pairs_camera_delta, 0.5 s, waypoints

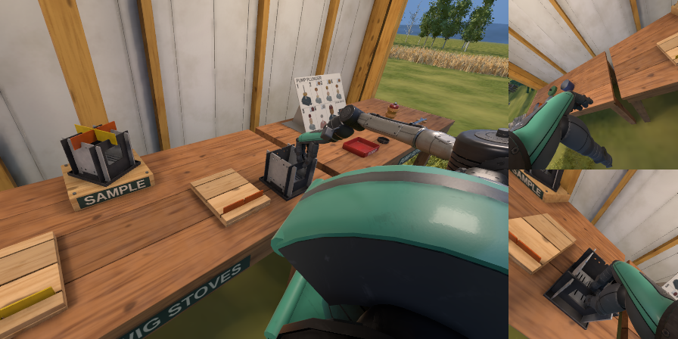R 159 -22 782, -12 81 57, -71 -47 52, 1, tips 14 37 124, 20 53 126, 4 53 124, -13 51 122, -27 50 109. L -516 272 -188, -7 84 54, 86 33 -40, 96, tips 15 12 123, 21 -106 124, 4 -106 125, -13 -107 122, -28 -104 102. Base. Head -59 30. Camera 507, 7 -84 -54

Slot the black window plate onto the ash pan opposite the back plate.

R: position x=-13 y=-45 z=-42 rotation rx=+0.0 ry=+0.8 rz=+0.6 grip=+22 thumb thumb_x=+0 thumb_y=-9 thumb_z=+0 index index_x=+0 index_y=+13 index_z=-1 middle middle_x=+0 middle_y=+13 middle_z=+1 ring ring_x=+0 ring_y=+15 ring_z=-1 little little_x=-1 little_y=+16 little_z=+1 | L: position x=+0 y=+0 z=+0 | base forward=+0 left=+0 turn_left=+0.0
